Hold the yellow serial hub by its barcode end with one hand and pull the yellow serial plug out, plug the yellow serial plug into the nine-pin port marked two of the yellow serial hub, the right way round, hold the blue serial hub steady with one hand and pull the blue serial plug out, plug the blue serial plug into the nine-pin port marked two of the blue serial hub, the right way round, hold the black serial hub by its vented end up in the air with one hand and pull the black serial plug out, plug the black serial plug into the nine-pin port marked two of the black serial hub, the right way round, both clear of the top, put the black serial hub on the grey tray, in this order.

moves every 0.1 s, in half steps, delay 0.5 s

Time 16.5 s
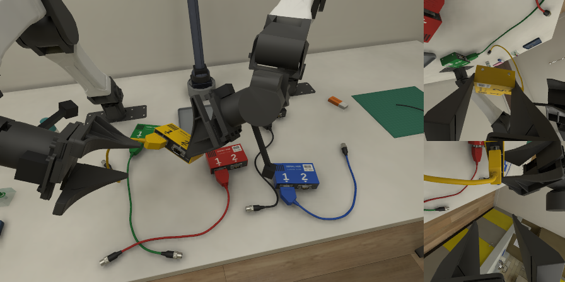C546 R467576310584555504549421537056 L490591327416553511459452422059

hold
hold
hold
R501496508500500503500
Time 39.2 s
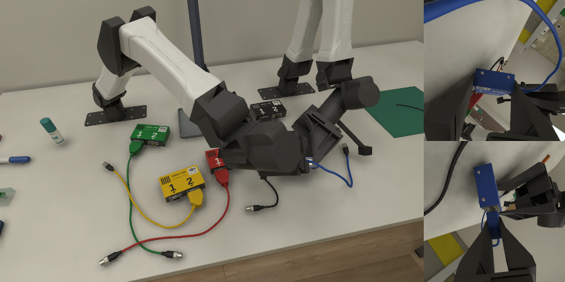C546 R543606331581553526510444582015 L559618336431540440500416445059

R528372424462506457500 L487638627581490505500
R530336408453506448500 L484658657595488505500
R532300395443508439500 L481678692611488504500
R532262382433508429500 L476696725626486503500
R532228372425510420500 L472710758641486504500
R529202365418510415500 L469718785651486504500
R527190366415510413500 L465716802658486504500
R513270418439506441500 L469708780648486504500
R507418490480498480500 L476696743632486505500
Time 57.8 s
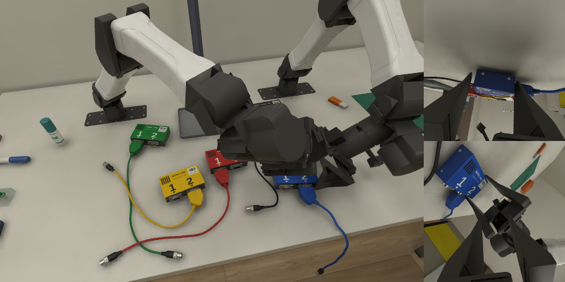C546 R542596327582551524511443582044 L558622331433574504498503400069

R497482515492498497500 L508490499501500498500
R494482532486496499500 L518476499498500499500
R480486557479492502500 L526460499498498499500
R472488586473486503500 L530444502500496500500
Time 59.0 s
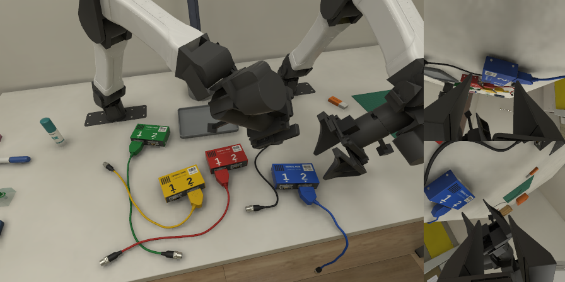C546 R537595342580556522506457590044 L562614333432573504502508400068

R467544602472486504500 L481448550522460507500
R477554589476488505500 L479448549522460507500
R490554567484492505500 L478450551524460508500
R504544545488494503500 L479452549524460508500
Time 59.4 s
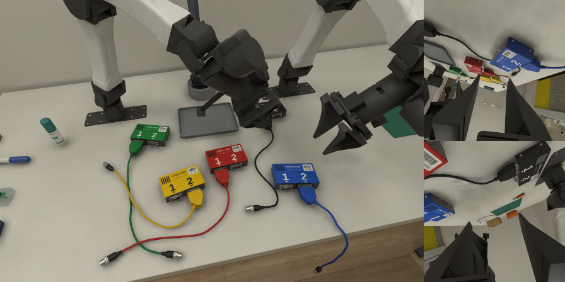C546 R529598365575564519496476597075 L559601340429571498523520405044

R514524525 L481454550525460506500
R513516512 L482454551525460506500
R505514506500500500500 L482458551525460503500
L482462551525460503500
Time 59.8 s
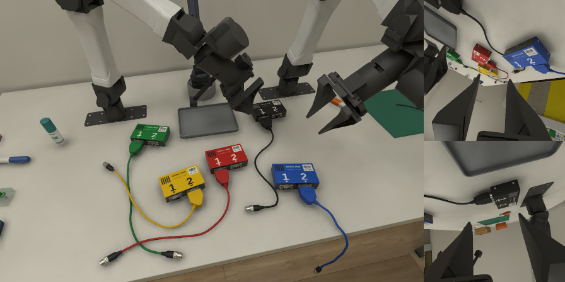C546 R523605384571569515488492599075 L556593348429569491543534416044

R503510502 L482468551525460503500
L483474550525462503500
L482480544522466504500
L484486538519470501500
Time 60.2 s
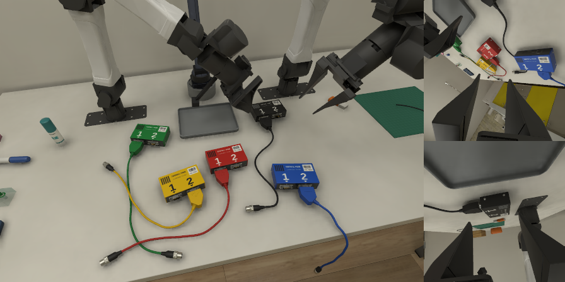C546 R524609389570570513485497599075 L553585356429569485559547434044

L488492526513478499500
L493496517507486500500
hold
hold
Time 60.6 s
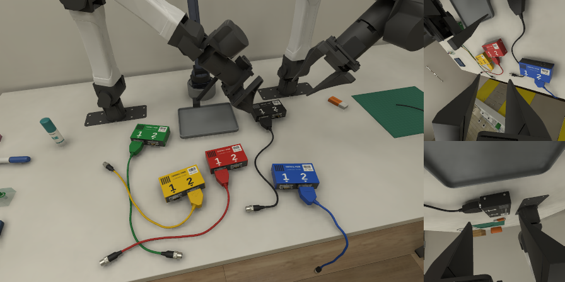C546 R525609389571569513485497599075 L550580364431570480569555454044

hold
R501516506
R507524508502502504500
R513534512
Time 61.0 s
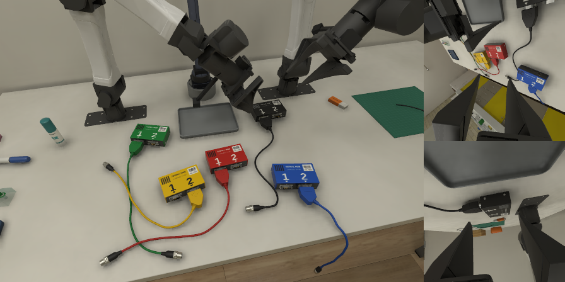C546 R525609389571569513485497599075 L547577369433570476574561471044

R519540514
R525540513
R529538511502502501500
R528532508
R528524508
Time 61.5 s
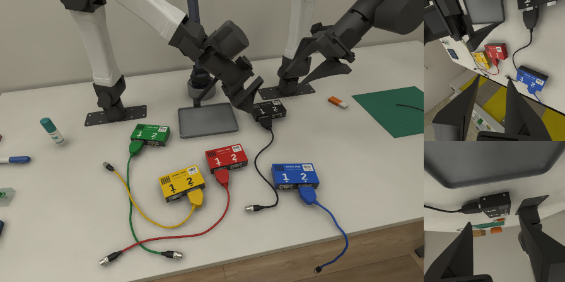C546 R525610390571569513485497599075 L547577370433570476574561473044

R525512506
R520506503
hold
R512500501
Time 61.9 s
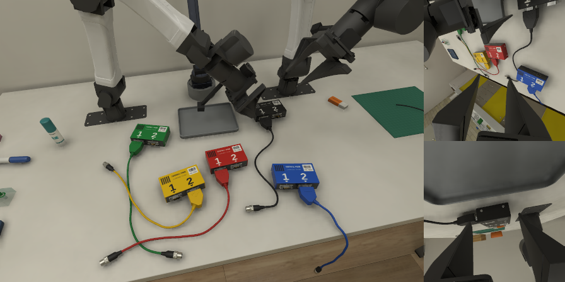C546 R528616391570570513486496599075 L547577370433570476574561473044

hold
R512498501
R513496499498500496500
R515480493496498492500
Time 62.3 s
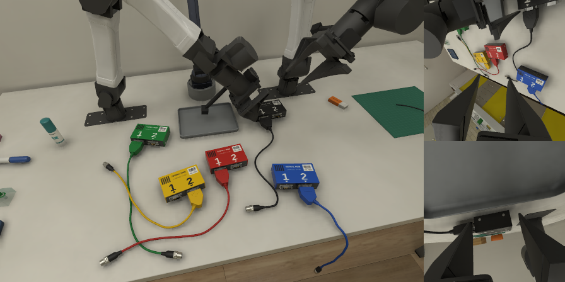C546 R531620393569571513486495599075 L547577370433570476574561473044

R515466489495496486500
R515462489493496485500
R516462492493496485500
hold
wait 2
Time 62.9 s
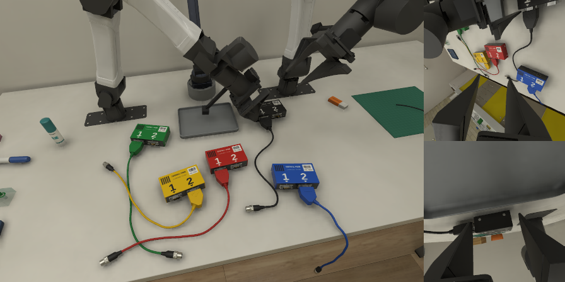C546 R531620392569571513486495599075 L547577370433570476574561473044

R504498498501500498500
R504508498503498502488
R503510500
R504510498
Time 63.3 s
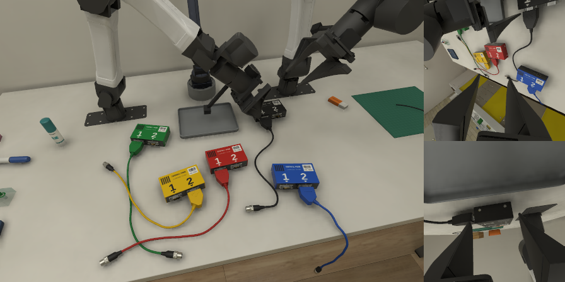C546 R533617391573568513484499599075 L547577370433570476574561473044

hold
R504504498502500501500
R508506499503502502500
R513508499504504505500
hold
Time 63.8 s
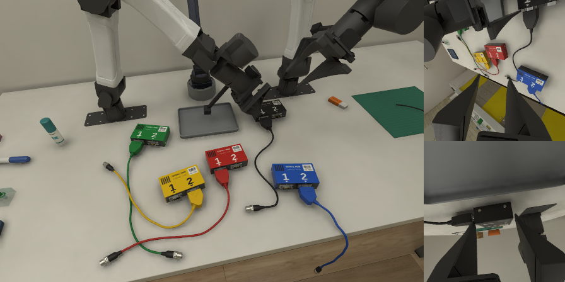C546 R533618392572568514483498599063 L547577370433570476574561473044

hold
hold
R503504500502502501460
R503504500502502501460
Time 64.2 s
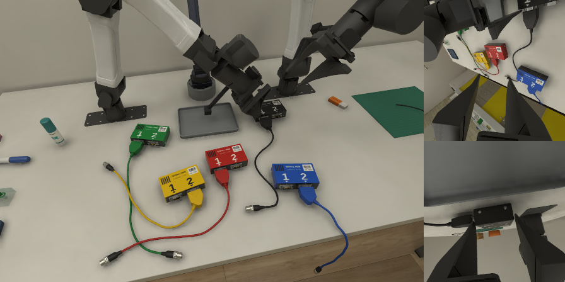C546 R533618392572568514483498599063 L547577370433570476574561473044

R502502497502502501490
R501504498502502501490
R504498501502502501490
R513470499500500493500
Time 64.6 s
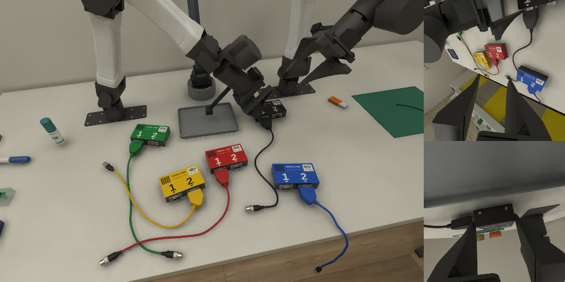C546 R534619392571569514484496599060 L547577370433570476574561473044

R524436498501500486500 L499502502501500498500
R527404497499498482500 L493504500506500502500
R525378496498496476500 L485510497510502507500
R505370486496490472500 L466516495518504513500
R479376475494486471500 L448520494523506519500
R451386459492480470500 L429524492529510524500
R427402451491476468500 L417526491533512526500
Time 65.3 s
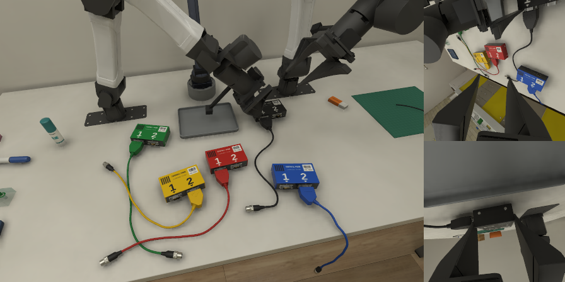C546 R534618392571569514485496599059 L547577370433570476574561473044

R405426447490472470500 L413530491536512529500
R393446446488470472500 L410530491536512529500
R389466446488466472500 L409526488535512530500
R387478444488466472500 L411522487532512531500
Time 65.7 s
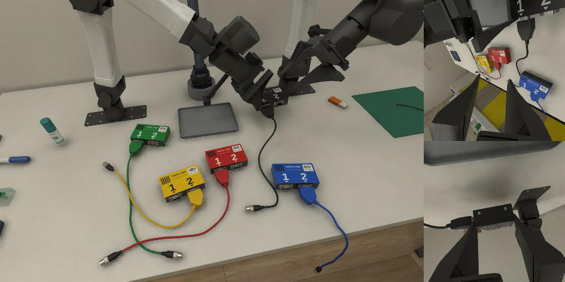C546 R532604390574565516481498598059 L543578369429568483570567477044

R393490444491466471500 L412522485533512529500
R402494448495470474500 L415524487530512527500
R426492458496476475500 L425526487525510521500
R450488473498482479500 L437524488517506515500
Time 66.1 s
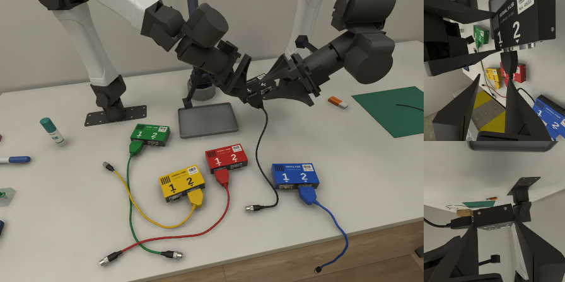C546 R519594382580556523469505595059 L531582368420559498559579485044

R477486483 L454518491511504508500
R497482490499494487500 L469514495508502503500
L483512500
hold
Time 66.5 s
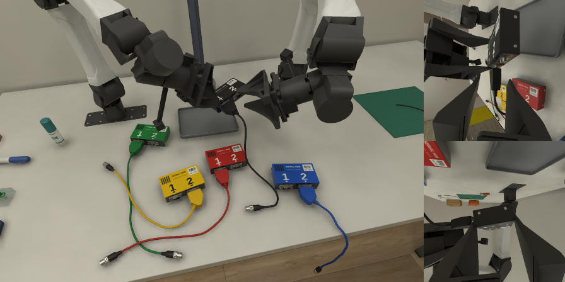C546 R497594370580548536452513587059 L515587365411542515542591499044

hold
hold
L497502498503502500500
L494498491501504498500
